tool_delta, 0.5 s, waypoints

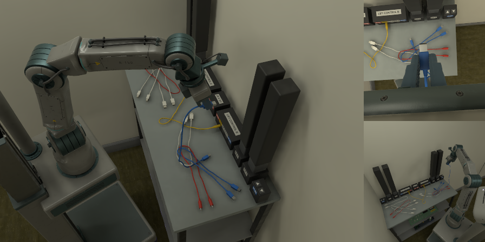R 73 692 619, 34 93 12, 31 1 -95, 14. Base. Camera 1168, 0 78 62, 100 0 0

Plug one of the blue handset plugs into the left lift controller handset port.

R535477391500500501486 B500500500
